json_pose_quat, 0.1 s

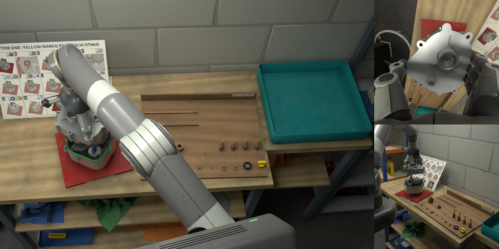R 656 356 261, -1 0 -100, 99 14 -1, 139, tips 0 -82 177, 30 80 178, 0 80 179, -30 80 179. Base. Camera -160 240 1441, 52 -15 -84, -21 -98 4
{"arm": {"position": [0.656, 0.356, 0.261], "rotation": [0.005, -0.654, -0.757, 0.002], "gripper": 0.139, "thumb": [0.000, -0.082, 0.177], "index": [0.030, 0.080, 0.178], "middle": [0.000, 0.080, 0.179], "ring": [-0.030, 0.080, 0.179]}, "base": [0.000, 0.000, 0.000]}

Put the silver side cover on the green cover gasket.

{"arm": {"position": [0.654, 0.356, 0.257], "rotation": [0.004, -0.654, -0.756, 0.001], "gripper": 0.124, "thumb": [0.000, -0.046, 0.180], "index": [0.030, 0.059, 0.181], "middle": [0.000, 0.060, 0.182], "ring": [-0.030, 0.061, 0.182]}}
